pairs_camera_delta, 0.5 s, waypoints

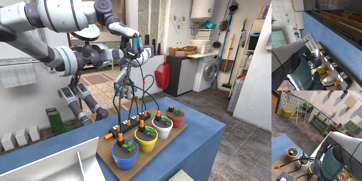R -12 -142 606, 14 95 28, 76 8 -64, 0, tips 24 48 134, 28 65 136, 9 55 79. L -31 26 745, 57 72 -38, 78 -35 51, 16, tips 24 -33 133, 26 -84 135, 9 -54 93. Base. Camera 455, 0 -92 -39

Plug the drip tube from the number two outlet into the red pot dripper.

R: position x=+0 y=+0 z=+0 thumb thumb_x=+4 thumb_y=+23 thumb_z=-15 index index_x=+5 index_y=-21 index_z=-15 middle middle_x=+0 middle_y=+0 middle_z=+0 | L: position x=+35 y=-101 z=+6 rotation rx=+18.1 ry=+11.5 rz=-6.7 grip=+1 index index_x=-1 index_y=+0 index_z=+0 middle middle_x=+0 middle_y=+0 middle_z=+0 | base forward=+0 left=+0 turn_left=+0.0
